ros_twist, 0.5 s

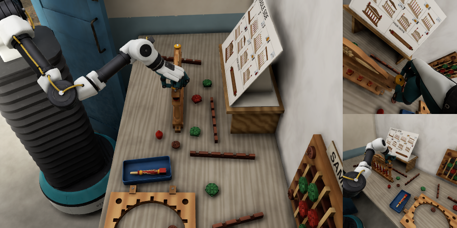R 463 -525 229, 0 -2 -100, 84 -55 1, 16, tips 16 25 107, 18 67 108, 6 44 68, -10 41 61, -22 40 55. Base. Camera 42 -1302 1024, 31 61 -73, 86 -51 -6

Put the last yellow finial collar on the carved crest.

twist: {linear: {x: 0.000, y: -0.002, z: -0.012}, angular: {x: -0.05, y: -0.02, z: 0.00}}
gripper: {position: 0.013}
thumb: {thumb_x: 0.000, thumb_y: 0.000, thumb_z: 0.000}
index: {index_x: 0.000, index_y: 0.000, index_z: 0.000}
middle: {middle_x: 0.000, middle_y: 0.000, middle_z: 0.000}
ring: {ring_x: 0.000, ring_y: 0.000, ring_z: 0.000}
little: {little_x: 0.000, little_y: 0.000, little_z: 0.000}
cmd_vel: {linear: {x: 0.000, y: 0.000}, angular: {z: 0.000}}
